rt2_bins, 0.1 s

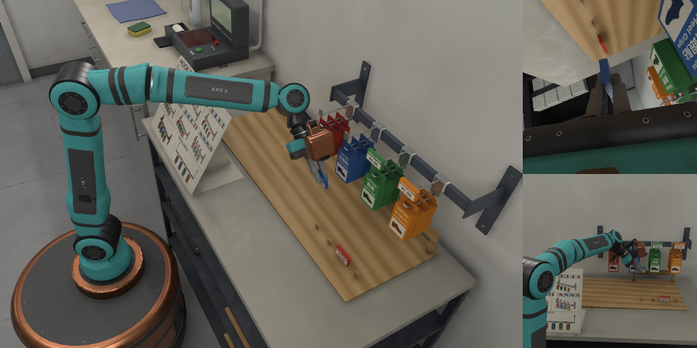R 519 -562 210, -11 -67 -73, 93 -33 17, 9. Base. Camera -208 -1056 1031, 51 51 -69, 72 -69 3

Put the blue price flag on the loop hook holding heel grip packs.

0 133 129 150 130 129 130 255 128 128 128
